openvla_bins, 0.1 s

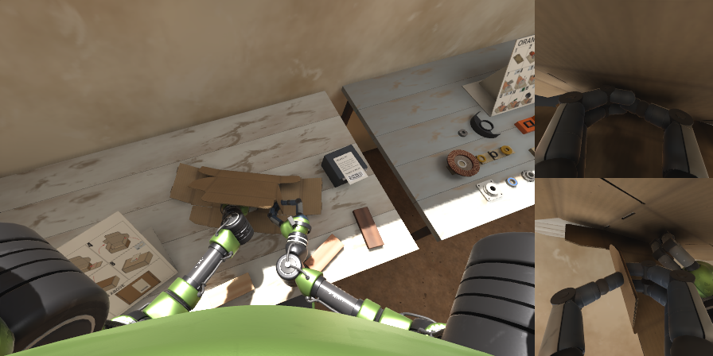R 41 79 873, -38 -61 69, -86 51 -2, 0, tips 0 -7 129, 12 7 131, -12 7 130. L -62 70 965, 39 -25 89, -91 -26 33, 0, tips 0 3 127, 12 3 118, -12 -1 129. Base. Camera 902, 0 -44 -90

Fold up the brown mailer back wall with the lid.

128 128 128 128 128 128 0 128 128 128 128 128 128 128 128 128 128 128 128 128 128 128 0 128 130 129 128 127 128 128 127 129 128 128 128
